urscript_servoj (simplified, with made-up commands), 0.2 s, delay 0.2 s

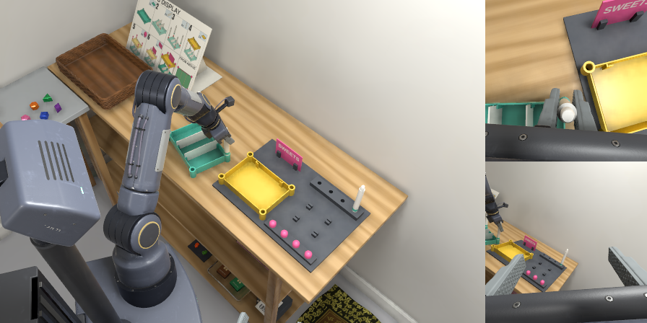R joints 6 -31 -19 139 67 65 39, 299 -160 447, 60 80 -7, 74 -52 43, 110. L joints 40 30 -22 96 47 28 93, 395 586 116, 45 8 -89, 17 -99 0, 17. Torso joints 584. Base. Camera 174 -429 1327, 16 59 -79, 97 -26 0
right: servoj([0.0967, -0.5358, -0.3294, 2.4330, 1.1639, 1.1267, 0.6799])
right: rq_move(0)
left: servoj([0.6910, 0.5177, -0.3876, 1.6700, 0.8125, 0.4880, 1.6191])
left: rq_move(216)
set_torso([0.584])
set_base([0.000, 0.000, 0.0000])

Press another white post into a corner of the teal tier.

right: servoj([0.0962, -0.5380, -0.3216, 2.4296, 1.1653, 1.1233, 0.6887])
left: servoj([0.7118, 0.5359, -0.3628, 1.6754, 0.8406, 0.4636, 1.5829])
left: rq_move(255)
set_torso([0.582])
set_base([0.000, 0.000, -0.0005])
